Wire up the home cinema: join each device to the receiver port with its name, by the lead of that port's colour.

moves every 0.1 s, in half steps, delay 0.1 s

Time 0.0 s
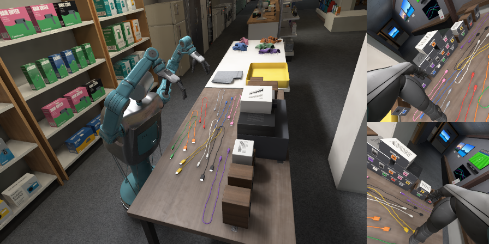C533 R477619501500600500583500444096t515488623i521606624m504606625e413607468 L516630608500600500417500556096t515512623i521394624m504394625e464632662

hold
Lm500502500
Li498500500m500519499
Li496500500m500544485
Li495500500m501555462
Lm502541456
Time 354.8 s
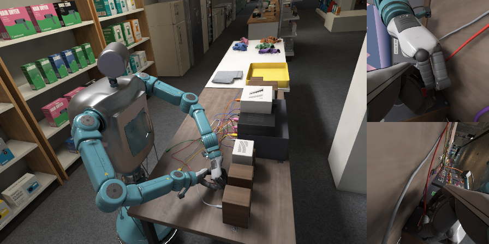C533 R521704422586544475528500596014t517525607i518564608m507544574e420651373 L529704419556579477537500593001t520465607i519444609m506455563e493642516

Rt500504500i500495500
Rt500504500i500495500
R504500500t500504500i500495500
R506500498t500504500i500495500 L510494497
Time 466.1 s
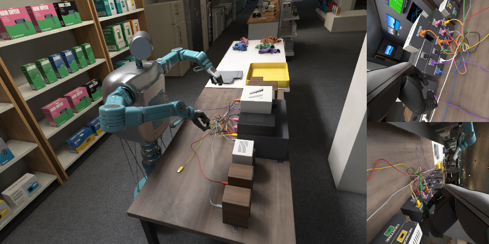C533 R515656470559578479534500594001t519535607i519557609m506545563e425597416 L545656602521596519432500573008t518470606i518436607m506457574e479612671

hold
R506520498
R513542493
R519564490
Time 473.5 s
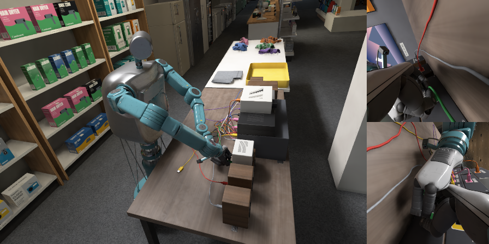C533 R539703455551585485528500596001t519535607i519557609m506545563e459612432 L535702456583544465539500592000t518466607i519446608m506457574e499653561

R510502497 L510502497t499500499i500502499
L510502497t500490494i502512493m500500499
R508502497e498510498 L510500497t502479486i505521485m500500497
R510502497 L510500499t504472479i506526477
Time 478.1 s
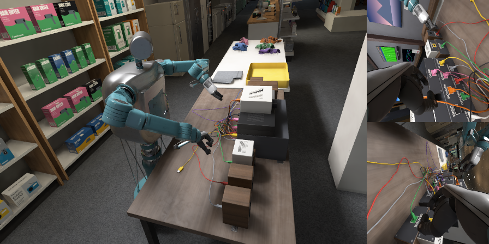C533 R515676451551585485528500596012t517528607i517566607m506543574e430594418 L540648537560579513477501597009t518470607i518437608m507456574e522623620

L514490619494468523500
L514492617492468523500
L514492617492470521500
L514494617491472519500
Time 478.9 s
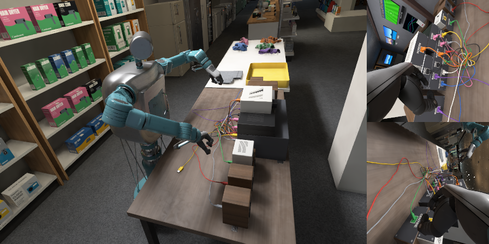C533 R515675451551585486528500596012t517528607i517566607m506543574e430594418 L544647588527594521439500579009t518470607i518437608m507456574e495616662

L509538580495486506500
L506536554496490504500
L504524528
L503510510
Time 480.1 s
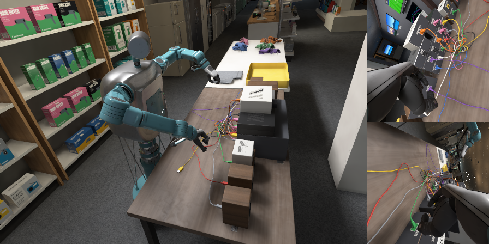C533 R509676460551585486528499596012t517528607i517566607m506543574e425594425 L539656612520596519432500573009t518470607i518437608m507456574e474611678

B455531500
B458529500
B464525500
B475518500
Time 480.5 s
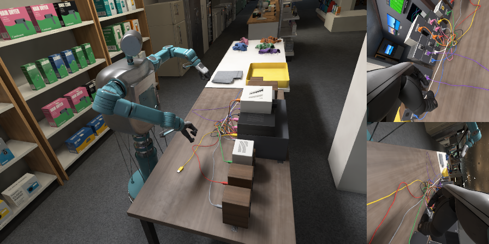C533 R495675479551585485528500596012t517528607i517566607m506543574e412594444 L526656631521596519432500573009t518470607i518437608m507456574e460611697

B488509500
L503502494
hold
hold
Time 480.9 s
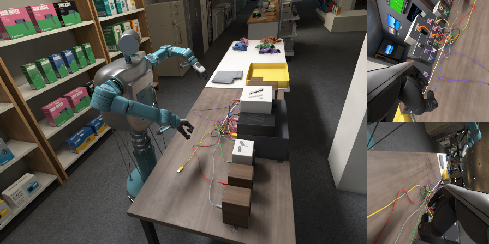C533 R492676484551585485528500596012t517528607i517566607m506543574e407594451 L522656636521596519432500573009t518470607i518437608m507456574e455611704

hold
hold
hold
hold
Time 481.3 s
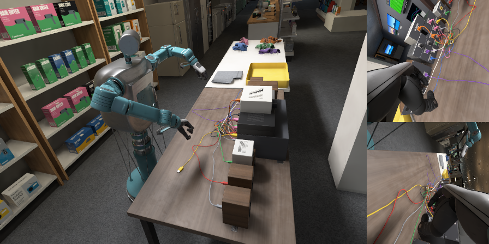C533 R492675484551585485528500596012t517528607i517566607m506543574e407594451 L522656636521596519432500573009t518470607i518437608m507456574e455611704

R502500502
R506498505502502496500
R517496513503504492500
R528496522505506488500
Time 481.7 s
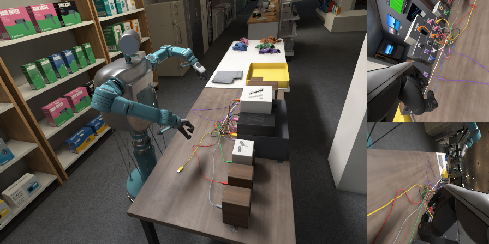C533 R493675485552584486529498596012t517528607i517566607m506543574e407594451 L522656636521596519432500573009t518470607i518437608m507456574e455611704

R538492529507508481500
R547488534508514477500
R551484534512518475500
R553482532514524473500
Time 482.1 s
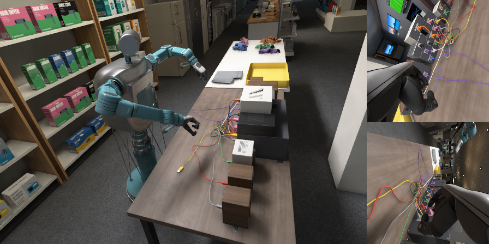C533 R503673491562577485536489593012t517528607i517566607m506543574e410599451 L522656636521596519432500573009t518470607i518437608m507456574e455611704

R552480524514530473500e512554497
R547480514514536475500e508560497
R538482499514542477500e506566500
R529486484512548481500e502568502
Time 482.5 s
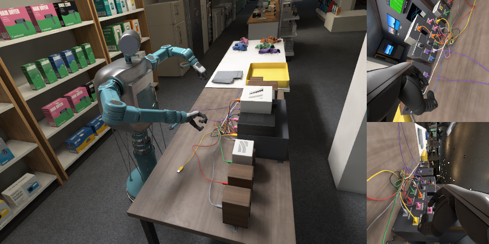C533 R514668495571566477553472580012t517528607i517566607m506543574e413609450 L522656636521596519432500573009t518470607i518437608m507456574e455611704

R515496469513552487500e498570504
R500504456511556493500e492570505
R481514443510560499500e489572507
R465524435509562507500e483568507
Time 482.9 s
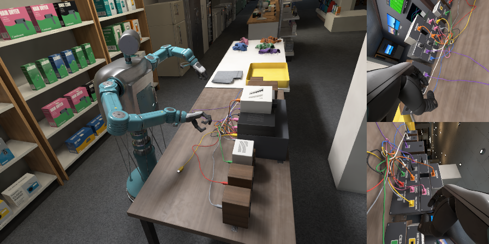C533 R515668487562565456577461551012t517528607i517566607m506543574e413623451 L522656636521596519432500573009t518470607i518437608m507456574e455611704

R448534430507560513500e479564510
R434540433508558519500e477558510
R425544436506554524500e475554510
R417542445504550526500e473548512
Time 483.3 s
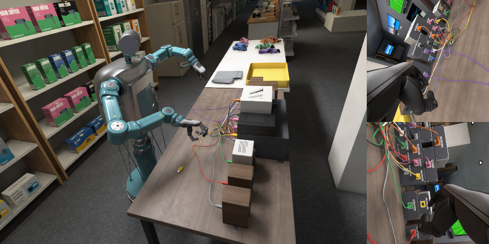C533 R502676472530573439595469510012t517528607i517566607m506543574e408637453 L522656636521596519432500573009t518470607i518437608m507456574e455611704

R414540453504546528500e473542512
R417534463504540528500e477534510
R425530472504532526500e479530508
R438522479504526522500e483524507
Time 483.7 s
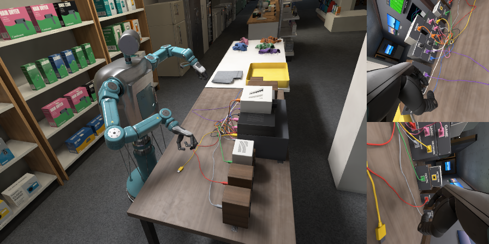C533 R483684462496578438597489479012t517528607i517566607m506543574e402646455 L522656636521596519432500573009t518470607i518437608m507456574e455611704

R453516484503520516500e487516507
R467510491501512512500e492510505
R484504495
R496500500500502502500
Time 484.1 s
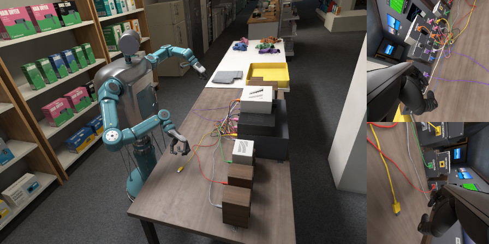C533 R473688459480578441594500467012t517528607i517566607m506543574e399650456 L522656636521596519432500573009t518470607i518437608m507456574e455611704

R500500500
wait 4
R502500500
hold
hold
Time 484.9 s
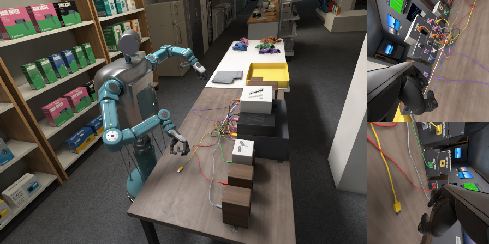C533 R473688459479578441594500467012t517528607i517566607m506543574e399650456 L522656636521596519432500573009t518470607i518437608m507456574e455611704

hold
R500514500500508500500t499495500i499505500
R500532498500518500500
R500544498500526500500
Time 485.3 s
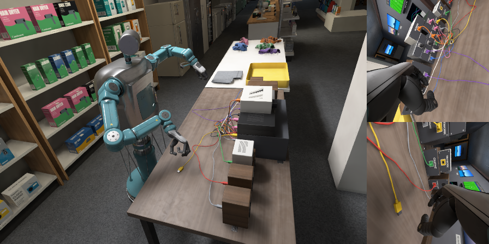C533 R473690459477578442593500463016t517525607i517569608m506543574e399651457 L522656636521596519432500573009t518470607i518437608m507456574e455611704

R498546498500530500500t500498500
R498542500500526498500
R498534500498518498500
R498520498498510500500
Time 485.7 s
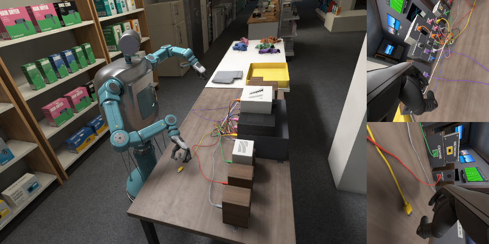C533 R472699459466578447584500446020t517522607i517571608m506543574e404657462 L522656636521596519432500573009t518470607i518437608m507456574e455611704

hold
hold
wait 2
R502518502502498500500
R502536504
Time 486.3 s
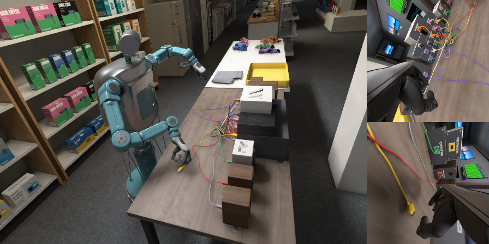C533 R472700459465578448582499443020t517522607i517571608m506543574e405658463 L522656636521596519432500573009t518470607i518437608m507456574e455611704

R500546504500496500500
R500546502500496500500
R500540500
R500528500
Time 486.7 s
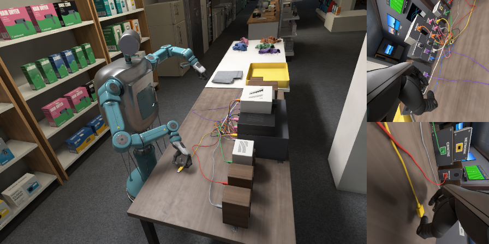C533 R472709459466578448584500445020t517522607i517571608m506543574e404661465 L522656636521596519432500573009t518470607i518437608m507456574e455611704

R500514500
R500506500
hold
hold
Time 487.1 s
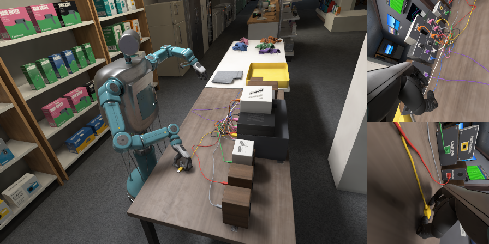C533 R472713459466578448584500445020t517522607i517571608m506543574e404662466 L522656636521596519432500573009t518470607i518437608m507456574e455611704

Rt500503500i500497500
R498500498t501505500i501495500
hold
Ri501495500
R500500500i500495500
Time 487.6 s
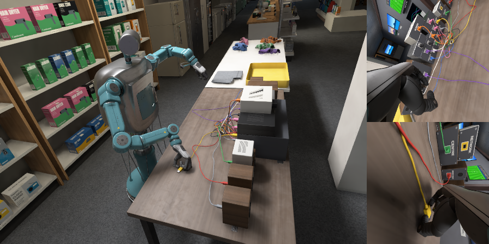C533 R472713459466578448584500445014t517526607i517567608m506543574e403662466 L522656636521596519432500573009t518470607i518437608m507456574e455611704

Rt500502500i500495500
Rt500503500i500495500
R500494500t501503500i501495500
R500474500500498500500t501504500i501495500
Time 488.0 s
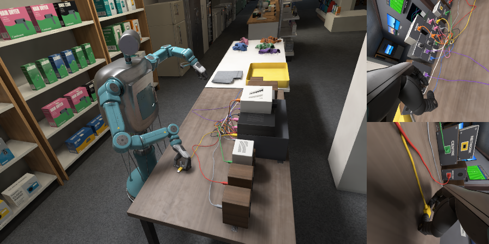C533 R472713459466578448584500445009t517529607i518562608m506543574e403662466 L522656636521596519432500573009t518470607i518437608m507456574e455611704

R502448502500494500500t501508496i502492496m500500499e501478482
R507426507500480500500t501517490i503485489m500500497e494466470
R511414515500466500500t503525484i505478482e487458465
R516414521500456500500t503526484i505477482m500500497
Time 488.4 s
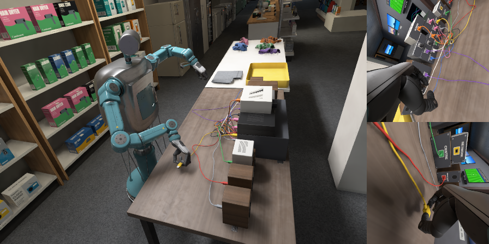C533 R473703460470578445587500451006t518530607i519560608m507543573e403658462 L522656636521596519432500573009t518470607i518437608m507456574e455611704

R520418526500450500500t503526482i505475480m500500497
R525428532500448500500m500500497
R527436536500448500500m500500497
R527446538500448500500m500500497
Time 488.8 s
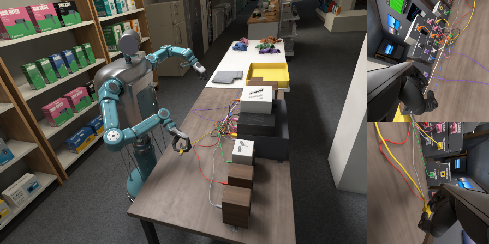C533 R478686465491578438599500485006t519531607i518560608m507543569e399649456 L522656636521596519432500573009t518470607i518437608m507456574e455611704

R529452540500448500500
R531456542500448500500m500500497
R534458543500448500500
R534462545502448500500
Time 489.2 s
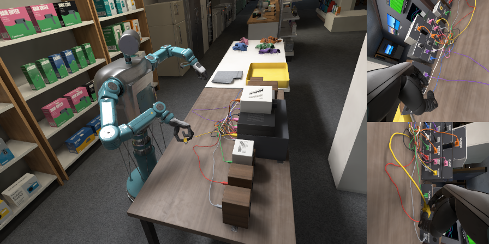C533 R485675474515578439597500524005t519532607i518561608m507543566e398643452 L522656636521596519432500573009t518470607i518437608m507456574e455611704

R536466547502448500500m500501498
R536468549500448500500
R538470553500448498500e522478496
R543474557502448498500
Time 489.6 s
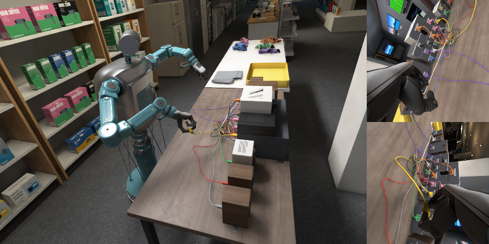C533 R493667485537578449581500559006t519532607i518561608m507544563e400639451 L522656636521596519432500573009t518470607i518437608m507456574e455611704

R547480560502448500500
R550494566500448500500
R552506570500450500500
R543518559500462500500
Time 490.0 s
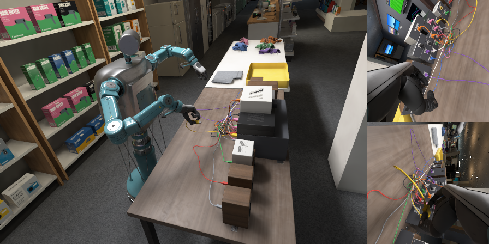C533 R504663499554578467553500585006t519532607i518561608m507544563e409636453 L522656636521596519432500573009t518470607i518437608m507456574e455611704

R532524544500476500500
R516518523500488500500
hold
hold
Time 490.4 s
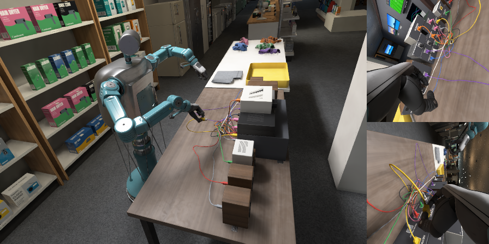C533 R511667509559578479535500594006t519532607i518561608m507544563e418638457 L522656636521596519432500573009t518470607i518437608m507456574e455611704

hold
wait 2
B502496500
B506486500
B512473500
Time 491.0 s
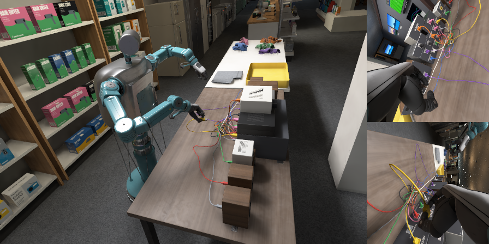C533 R511667508559578479534500594006t519532607i518561608m507544563e418638456 L522656635521596519432500573009t518470607i518437608m507456574e455611703

B518461500
B522452500
B523449500
B523451500
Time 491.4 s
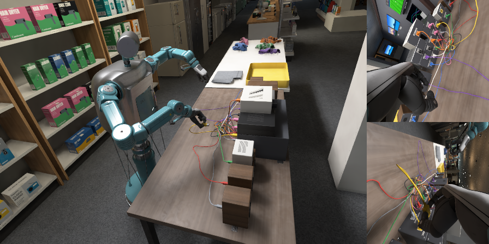C533 R512667491559578479535500594006t519532607i518561608m507544563e419638439 L524656618521596519432500573009t518470607i518437608m507456574e457611686

B520457501
B515467501
B509480500
hold
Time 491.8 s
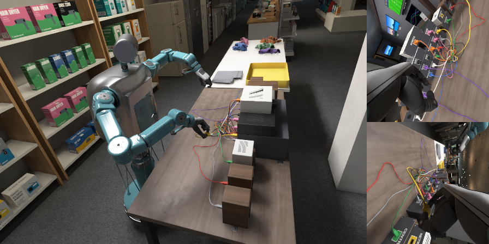C533 R514667469559578479534499594006t519532607i518561608m507544563e421638418 L526656596520596519432500573009t518470607i518437608m507456574e458611665

Rt501525481m500501500
hold
hold
hold
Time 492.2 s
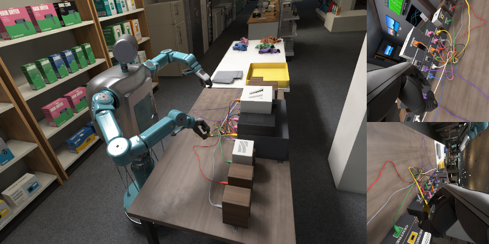C533 R514667469559578479534500594006t519532607i518561608m507545563e421638416 L526656596521596519432500573009t518470607i518437608m507456574e459611663

hold
hold
R514510497
R532520493
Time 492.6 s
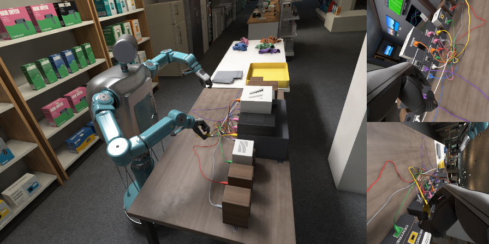C533 R514667468559578479534500594006t519532607i518561609m507545563e421638416 L526656595521596519432500573009t518470607i518437608m507456574e459611663

R545528490500498500500
R549530490
R543526490500498500500
R532520493
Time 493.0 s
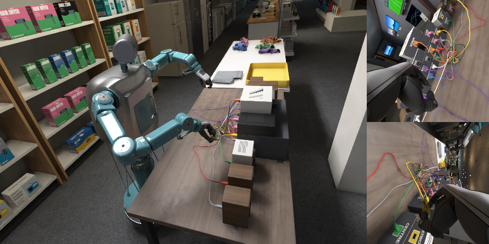C533 R523673466559578479534500594006t519532607i518561609m507545563e426640420 L526656595521596519432500573009t518470607i518437608m507456574e459611663

R518510497
hold
hold
hold
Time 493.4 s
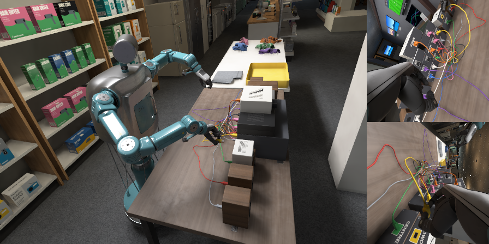C533 R527675466559578480533500594006t519532607i518561609m507545563e429641422 L526656595521596519432500573009t518470607i518437608m507456574e459611663

hold
hold
Rt500525481i506474479
R498500500
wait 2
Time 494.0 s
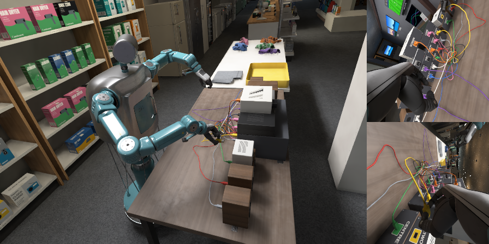C533 R527675466559578480533500594006t518532608i518561609m507545563e429641422 L526656595521596519432500573009t518470607i518437608m507456574e459611663

hold
R507508489498498500500 L498498480502502498500t499506500i499494500
R514516479496496502500 L498498456504506496500t499511500i499488500
R522520470496496502500 L498498432505512494500t498514502i498485502
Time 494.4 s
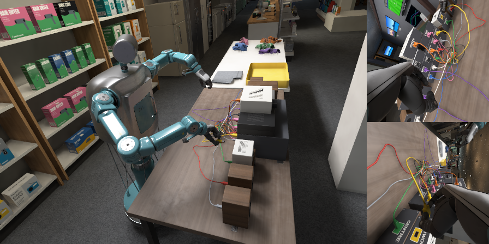C533 R528676464559578479532501595006t518532607i518561609m507545563e429641422 L526656592522596520433500574013t517473607i517433608m507456574e460611663

R523522466498496502500 L497496418507516491500t498511502
R521524468496496502500 L494494406509520487500
R518526474496496502500 L494494396511522483500
R517528483496496502500 L493496392512526481500
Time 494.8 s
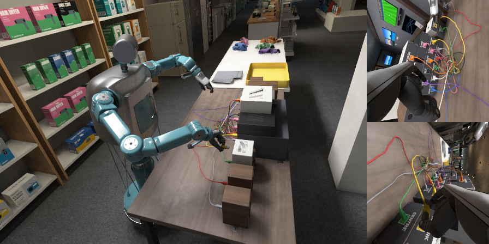C533 R533681458558579479529504596006t518532607i518561609m507545563e432641424 L525655574532592522442500582032t515486609i516421610m507456574e474618654

R515526489496498502500 L493496390512530479500e575528416
R514514495 L493496390510532477500
R514504495 L493494392510532475500
R512500497 L493496392508534475500
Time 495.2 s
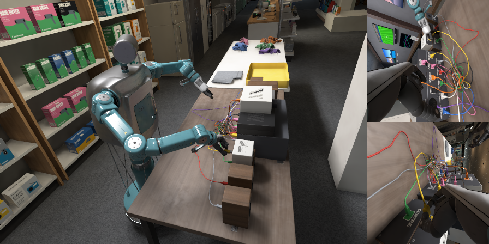C533 R536686455558579479528506596006t518532607i518561609m507545563e435642427 L525653551550584521462500592033t515486609i516421610m507456574e491625636

R510500497 L495496392508534473500
R508500497 L493496392506534471500
R506498498 L493496392504536472500e522508426
R504498500504500500500 L493496392502536472500e516506430
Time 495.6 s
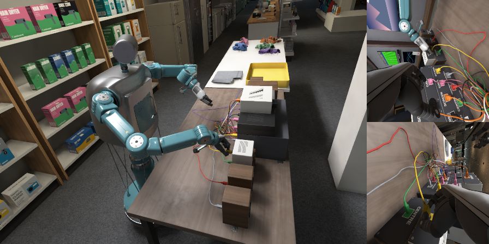C533 R538686455558579479528506596006t518532608i518561609m507545563e436642429 L525652527570571510486499599033t515486609i516421610m507456574e500629618

R504496502508500497500 L493496394500534472500e513508433
R502500504502500498500 L493496392498534472500e509510435
R502504504494500502500 L495500394496532474500e505510437
R502504502490500503500 L496514398494530476500
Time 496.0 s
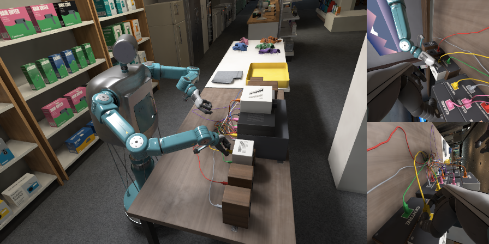C533 R538685455558579480528504596006t518532608i518561609m507545563e436643429 L524650503583554491511499599033t515486609i516421610m507456574e503631602

R500504498490500503500 L496534404494530478500
R498500496498500502500 L497560420494526480500
R500498496504500500500 L499580436495524482500
L498582450495520486500
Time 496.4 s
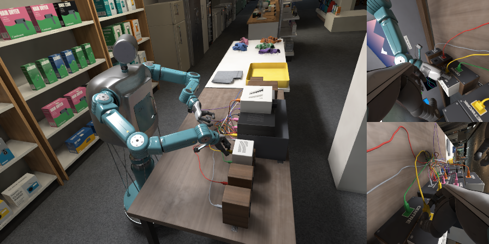C533 R538686454557579477528507596006t518532608i518561609m507545563e437642429 L524659483587540473530499595033t515486609i516421610m507456574e501637590

R502500502502500500500 L497574460495514490500
L498562470
R502500502 L500546476
L501524488
